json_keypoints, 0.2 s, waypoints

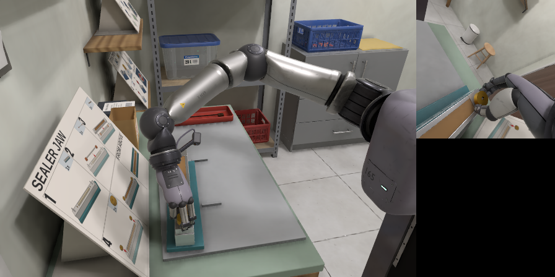R 509 -48 86, 0 -2 -100, -25 97 -2, 21, tips 10 23 104, 19 57 105, 5 57 104, -8 36 47. Base. Camera 525 413 544, -13 -85 -51, -99 16 -1
{"arm": {"points": [509.3, -45.1, 205.6, 514.3, -67.7, 86.1, 504.1, -27.4, 85.3], "thumb": [9.7, 22.7, 103.8], "index": [19.4, 56.9, 104.8], "middle": [4.5, 56.6, 104.1], "ring": [-8.3, 36.0, 46.9]}, "base": [0.0, 0.0, 0.000]}

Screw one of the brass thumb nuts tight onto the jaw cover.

{"arm": {"points": [508.3, -47.4, 206.0, 506.3, -60.7, 86.0, 509.0, -34.1, 86.0], "thumb": [14.5, 39.9, 98.4], "index": [18.4, 49.5, 102.8], "middle": [5.2, 51.0, 102.3]}}
